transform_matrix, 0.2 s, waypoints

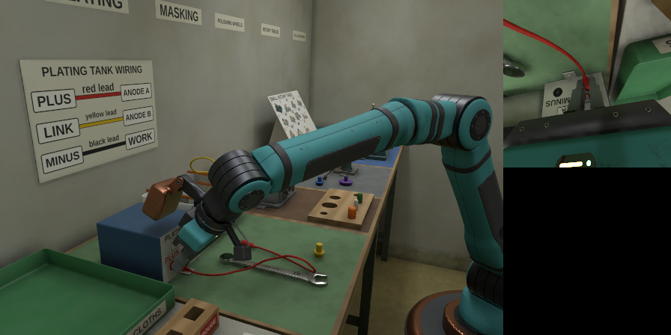R 683 715 39, 57 3 -82, -5 100 0, 10. Camera 262 1226 415, 44 -85 -27, -89 -46 0
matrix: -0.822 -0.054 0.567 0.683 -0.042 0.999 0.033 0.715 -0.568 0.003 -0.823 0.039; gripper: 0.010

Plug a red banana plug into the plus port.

matrix: -0.821 -0.053 0.568 0.683 -0.042 0.999 0.033 0.715 -0.569 0.003 -0.822 0.039; gripper: 0.030
